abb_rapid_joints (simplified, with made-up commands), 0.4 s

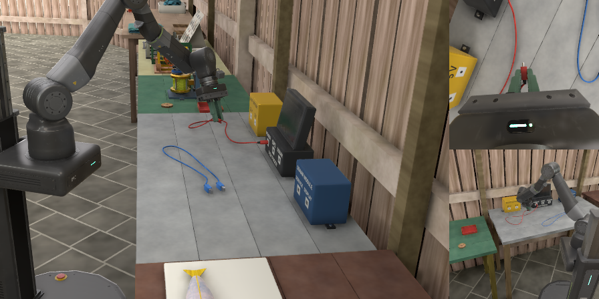R joints -55 51 78 -32 57 111, 512 380 86, 35 -27 -90, -60 -80 1, 13. Torso joints 494. Base. Camera 970 -1398 679, -22 91 -36, 97 25 3
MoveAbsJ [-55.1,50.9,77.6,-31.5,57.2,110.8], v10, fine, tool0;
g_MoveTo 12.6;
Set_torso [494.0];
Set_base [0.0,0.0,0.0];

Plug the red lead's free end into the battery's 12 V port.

MoveAbsJ [-57.9,52.4,75.3,-33.9,45.6,87.4], v300, fine, tool0;
g_MoveTo 0.0;
